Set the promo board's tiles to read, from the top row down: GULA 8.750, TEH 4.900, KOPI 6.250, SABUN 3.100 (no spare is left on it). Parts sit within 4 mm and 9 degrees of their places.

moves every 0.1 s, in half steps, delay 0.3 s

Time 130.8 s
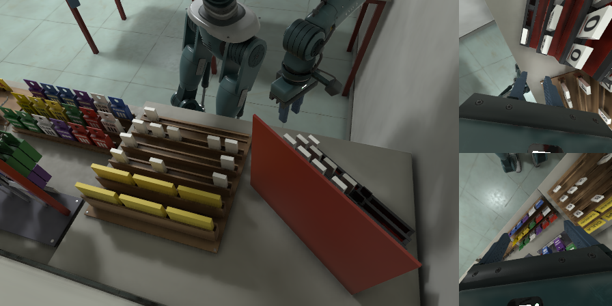C557 R400584409500600499565500424110e369540477 L527641366500600500425500434034e579569419

L395514527500472500500e453516390
L396518529500472500500
L395518527500470500500
L396520529501470501500
L395520527501472501500
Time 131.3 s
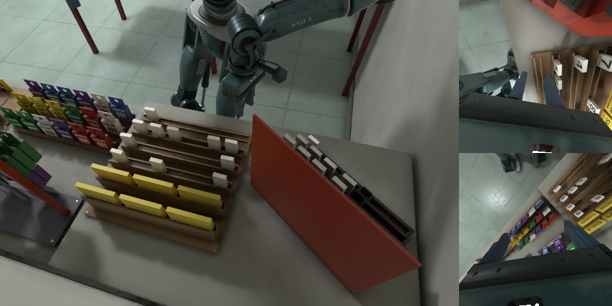C557 R400584409500600500565500424110e369541477 L499642373501600500441500419034e571572395

L395520527500474500500
L395520527500478500500
L396520529499482501500e372508435
L396520529499486501500
L396520526500490500500
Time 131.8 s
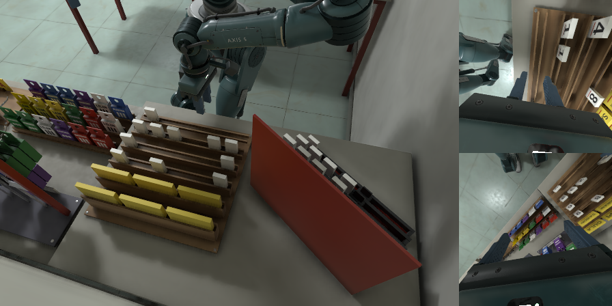C557 R400584409500600500565500424110e369540477 L471648380501600500463500407034e545575366

L396522526
L398524527
L410524525
L426522521
L451518511
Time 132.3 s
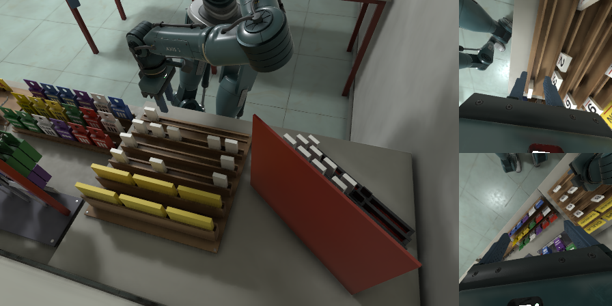C557 R400584409500600500565500424110e369540477 L443653388501600500472500404034e511578354

L472514507
L490508502e487498502
L499504501
L500500500499500501500
hold
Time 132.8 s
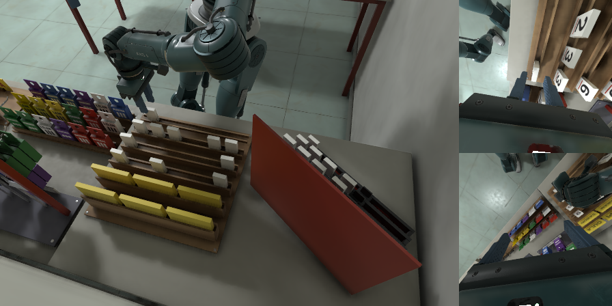C557 R400584409500600500565500424110e369540477 L429658392501600500472501404034e492583355

hold
L501508501
L501516501
L501524501
L501526501
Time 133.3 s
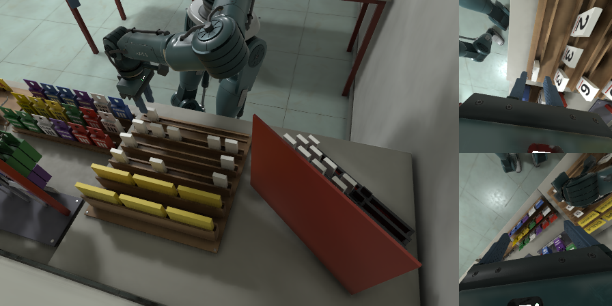C557 R400584409500600500565500424110e369540477 L429658392500600500472500404034e491582355

L501522501
L501516499
L501508499
hold
hold
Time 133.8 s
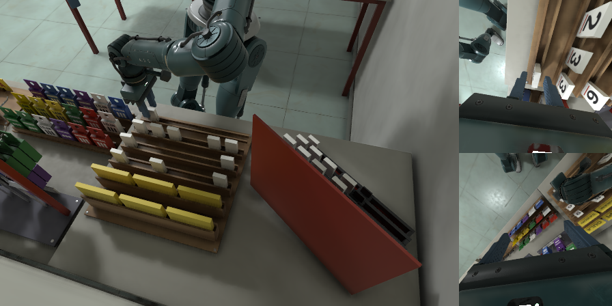C557 R400584409500600500565500424110e369540477 L429664392500600500472500404034e490585356

L500500500500500500466
hold
hold
hold
hold
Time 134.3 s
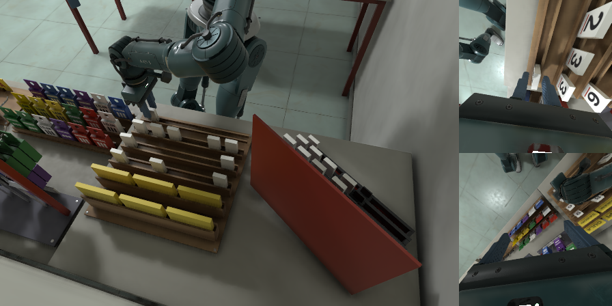C557 R400584409500600500565500424110e369540477 L429665392500600500472500404023e490586356

hold
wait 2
L499484501
L504470498
L529460492
L557456483
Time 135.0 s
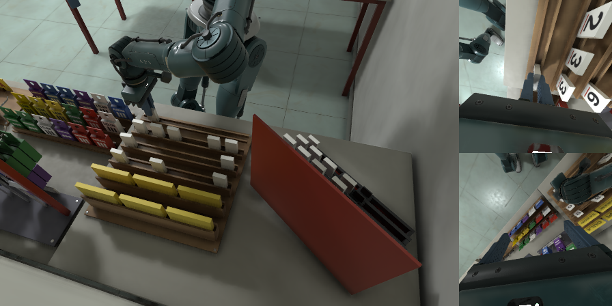C557 R400584409500600500565500424110e369540477 L429665392500600500472500404010e490586356

L581456472
L595458469501502499500
L602462467501506499500
L602466467500508500500
L604468466500512500500
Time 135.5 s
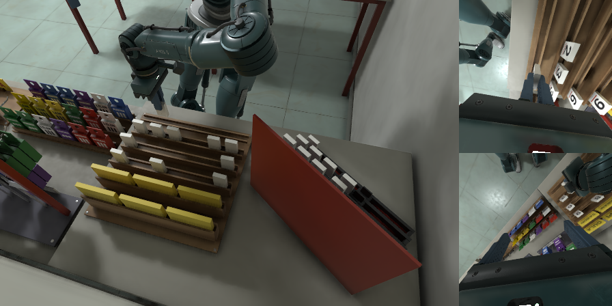C557 R400584409500600500565500424110e369540477 L443654387500600500471500404010e504580354

L605468467500516500500
L605470467499520499500
L604470466499522499500
L605470464501524499500e611496598
L606470466501526499500e601506609
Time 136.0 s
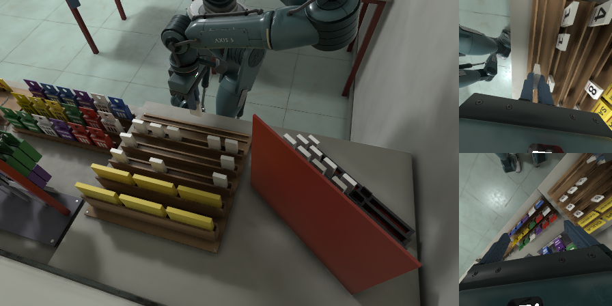C557 R400584409500600500565500424110e369540477 L470645379499600500461500408010e539575363

L606472466500526500500e587506612
L606472466499526499500e569502608
L606474466499526499500e554498603
L605474464500526500500e540500592
L608480464500524500500e528502584
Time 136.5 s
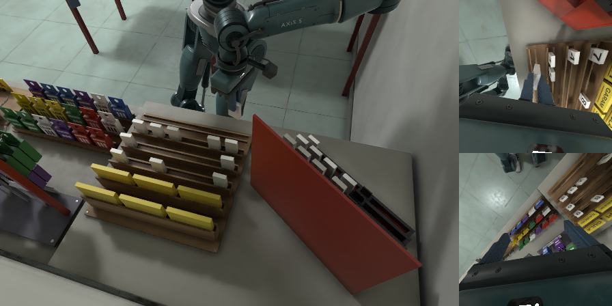C557 R400584409500600500565500424110e369540477 L498637370499600500442500419010e568574389

L608486464499522499500e519500570
L608496464499520499500e515498560
L606508466500516497500e508500544
L604524466499512499500e505504535
L598544469500508500500
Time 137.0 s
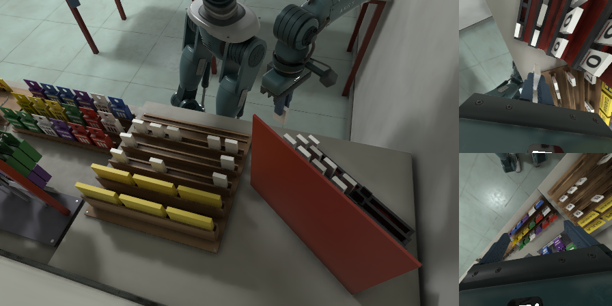C557 R400584409500600499565500424110e369540477 L526632360499600500426500433010e578574413

L583568473
L563584480
L539588487e498520493
L520580494e497524489
L508560497499500499500e497518489
